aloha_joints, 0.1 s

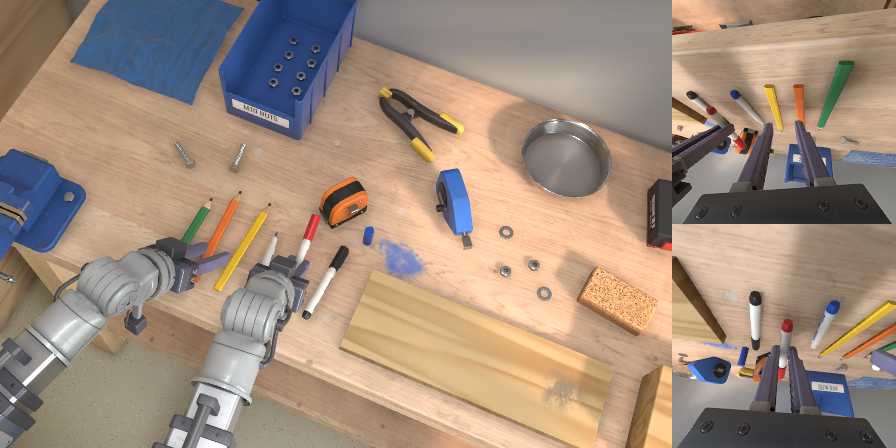R joints -3 17 28 -3 -49 3, 652 -146 46, 66 0 -75, -2 100 -2, 12. L joints -18 2 31 2 -47 15, 617 -17 52, 65 -23 -73, 12 97 -20, 31. Torso joints 615. Camera 216 -317 1162, 42 11 -90, 36 -93 5
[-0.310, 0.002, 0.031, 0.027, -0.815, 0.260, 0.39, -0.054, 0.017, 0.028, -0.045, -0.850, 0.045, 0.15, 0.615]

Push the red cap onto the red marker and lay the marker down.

[-0.382, 0.002, 0.019, -0.240, -0.844, 0.512, 0.39, -0.057, 0.029, 0.039, -0.040, -0.956, 0.071, 0.00, 0.616]
